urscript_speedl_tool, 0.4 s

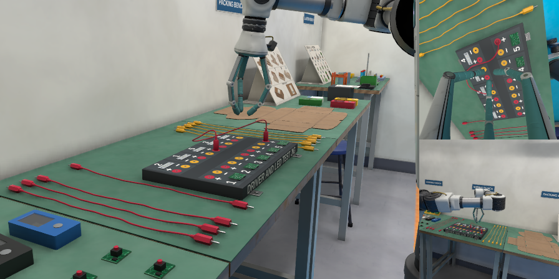R 89 181 1028, -10 99 6, 20 8 -98, 24, tips 0 -18 199, 16 9 199, -16 9 199. Base. Camera 1102, 0 25 97, 100 -1 0

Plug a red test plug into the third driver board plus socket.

speedl(in_tool([-0.225, 0.064, 0.041, 0.25, -0.23, -0.41]), a=5)
rq_move(220)
set_thumb([0.000, 0.000, 0.000])
set_index([0.000, 0.000, 0.000])
set_middle([0.000, 0.000, 0.000])
set_base([0.000, 0.000, 0.000])
